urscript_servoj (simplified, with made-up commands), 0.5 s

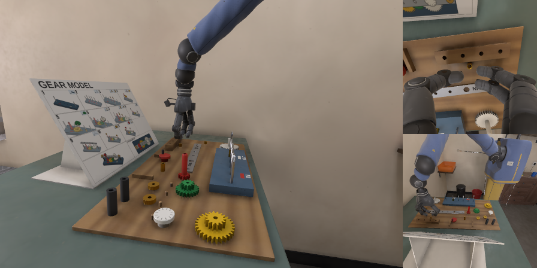R joints -39 129 -13 84 -32 34 -141, 646 -854 51, 0 0 -100, -26 -97 0, 23, tips 0 -24 159, 15 22 160, -15 21 160. Torso joints 603. Base. Camera 543 -32 272, 3 -97 -24, -100 -4 6
servoj([-0.6881, 2.2520, -0.2243, 1.4608, -0.5671, 0.5969, -2.4687])
rq_move(217)
set_thumb([0.000, -0.024, 0.159])
set_index([0.015, 0.022, 0.160])
set_middle([-0.015, 0.021, 0.160])
set_torso([0.603])
set_base([0.000, 0.000, 0.0000])

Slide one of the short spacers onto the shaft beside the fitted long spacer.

servoj([-0.6958, 2.2475, -0.2211, 1.4647, -0.5592, 0.5804, -2.4650])
rq_move(218)
set_middle([-0.015, 0.021, 0.159])
set_base([0.000, 0.000, 0.0005])
